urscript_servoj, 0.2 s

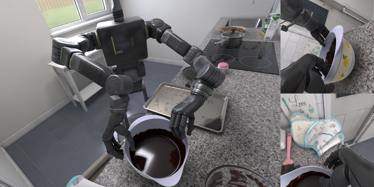R joints 103 10 -118 59 -99 69 -28, 682 -102 113, 48 35 -81, 12 -93 -34, 31, tips 15 24 124, 21 69 126, 4 70 125, -13 70 121, -28 72 109. L joints 68 25 -49 60 91 -57 -78, 672 107 115, 51 -17 -84, -5 97 -23, 29, tips 15 -25 125, 21 -69 126, 4 -69 126, -13 -70 121, -28 -72 109. Torso joints 342. Camera 951 -54 543, -79 9 -61, 21 97 -13
servoj([1.7928, 0.1678, -2.0607, 1.0329, -1.7314, 1.2078, -0.4852]) # right
rq_move(174) # right
set_thumb([0.015, 0.024, 0.124]) # right
set_index([0.021, 0.069, 0.126]) # right
set_middle([0.004, 0.070, 0.125]) # right
set_ring([-0.013, 0.070, 0.121]) # right
set_little([-0.028, 0.072, 0.109]) # right
servoj([1.1790, 0.4315, -0.8620, 1.0458, 1.5958, -0.9924, -1.3529]) # left
rq_move(177) # left
set_thumb([0.015, -0.025, 0.125]) # left
set_index([0.021, -0.069, 0.126]) # left
set_middle([0.004, -0.069, 0.126]) # left
set_ring([-0.013, -0.070, 0.121]) # left
set_little([-0.028, -0.072, 0.109]) # left
set_torso([0.342])

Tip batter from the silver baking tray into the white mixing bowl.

servoj([1.7606, 0.1520, -2.0685, 1.0043, -1.7442, 1.1857, -0.4792]) # right
rq_move(200) # right
set_thumb([0.015, 0.028, 0.124]) # right
set_index([0.021, 0.063, 0.126]) # right
set_middle([0.004, 0.065, 0.125]) # right
set_ring([-0.013, 0.066, 0.121]) # right
set_little([-0.028, 0.067, 0.109]) # right
servoj([1.1589, 0.4124, -0.8581, 1.0122, 1.5958, -0.9753, -1.3912]) # left
rq_move(205) # left
set_thumb([0.015, -0.031, 0.125]) # left
set_index([0.021, -0.063, 0.126]) # left
set_middle([0.004, -0.063, 0.126]) # left
set_ring([-0.013, -0.065, 0.121]) # left
set_little([-0.028, -0.067, 0.109]) # left
